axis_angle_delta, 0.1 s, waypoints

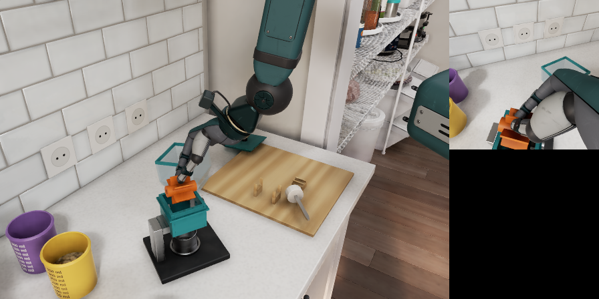R 395 430 192, -19 62 -76, 97 -2 -26, 0, tips 15 40 123, 17 53 124, 6 45 63. Base. Camera -183 580 613, 79 -33 -52, -38 -92 0

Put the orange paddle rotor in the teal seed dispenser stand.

position: -0.1 0.2 -0.7; rotation: 0.08 -0.48 0.87 0.4; thumb: 0.1 0.7 -0.2; index: 0.2 -0.6 -0.2; middle: 0.0 0.0 0.0
